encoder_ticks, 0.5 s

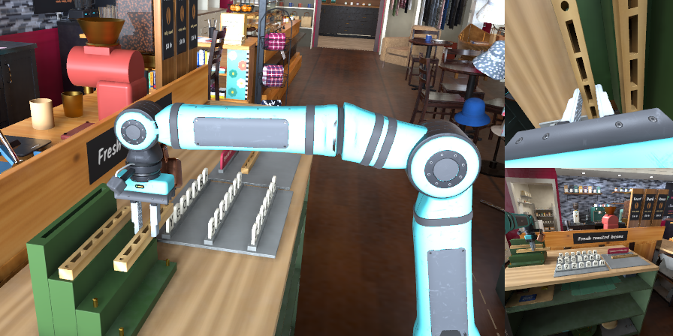R joints -27 6 87 0 87 93, 647 297 134, 0 -1 -100, 91 41 -1, 25. Base. Camera -20 912 624, 52 -77 -36, -82 -57 5
1740,2115,3043,2043,3038,3107,25,0,0,2048

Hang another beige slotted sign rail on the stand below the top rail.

1674,2145,3026,2048,3023,3172,0,0,0,2048
